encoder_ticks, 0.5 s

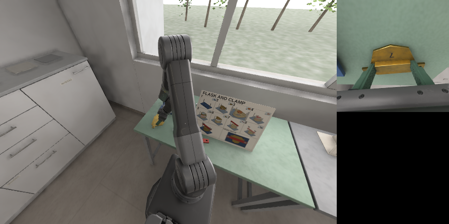R joints -40 49 95 51 33 -106, 384 340 872, -11 45 -88, -97 -23 0, 72. Torso joints 522. Base. Camera -96 35 1564, 62 29 -73, 42 -91 0
1593,2607,3133,2625,2423,838,72,522,0,0,2048

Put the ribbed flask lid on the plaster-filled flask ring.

1560,2502,3156,2534,2365,1173,62,522,0,0,2048
